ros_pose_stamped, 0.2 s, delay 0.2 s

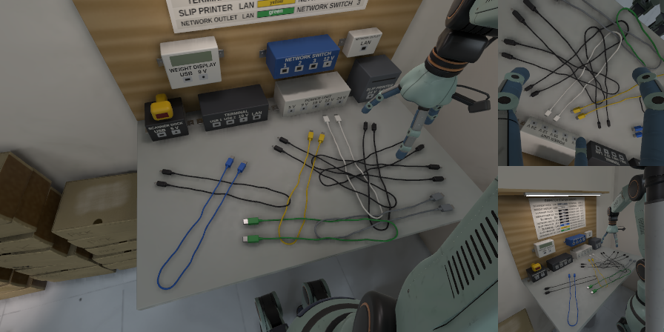R 331 -242 1053, -1 0 -100, 0 100 0, 142, tips 0 -82 147, 71 41 147, -71 41 147. Base. Head -15 56. Camera 44 192 1462, 54 -14 -83, -26 -97 0
pose: {position: {x: 0.3306, y: -0.2423, z: 1.0525}, orientation: {x: 0.000, y: -1.000, z: -0.001, w: 0.003}}
gripper: {position: 0.1421}
thumb: {thumb_x: 0.0000, thumb_y: -0.0818, thumb_z: 0.1467}
index: {index_x: 0.0707, index_y: 0.0408, index_z: 0.1467}
middle: {middle_x: -0.0707, middle_y: 0.0408, middle_z: 0.1467}
base: {forward: 0.0000, left: 0.0000, turn_left: 0.000}
head: {pan: -0.259, tilt: 0.976}

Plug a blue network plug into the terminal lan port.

pose: {position: {x: 0.3311, y: -0.2426, z: 1.0140}, orientation: {x: 0.000, y: -1.000, z: 0.000, w: 0.002}}
base: {forward: -0.0002, left: 0.0000, turn_left: 0.000}
